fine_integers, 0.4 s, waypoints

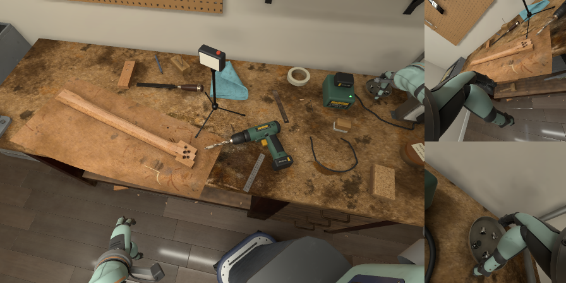R 379 -793 22, 1 -3 -100, 49 -87 3, 81, tips 13 -13 101, 18 93 101, 4 92 102. L 400 259 163, 0 -1 -100, -99 17 0, 69, tips 13 1 104, 18 -80 106, 3 -80 105. Base. Camera 256 97 750, 39 -23 -89, -56 -83 -4
37937,-79275,2224,30083,7853,91,8060,1293,-1259,10150,1803,9305,10148,358,9244,10246,40013,25939,16298,20204,-24048,97,6882,1298,130,10417,1763,-8014,10570,331,-8010,10502,0,0,0

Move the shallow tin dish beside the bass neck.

37943,-79281,2866,30090,7847,97,7791,1393,-359,10350,1703,8105,10548,364,8958,10302,40043,25944,16283,20200,-24041,113,6884,1305,170,10415,1807,-7969,10535,376,-8052,10498,6,14,2
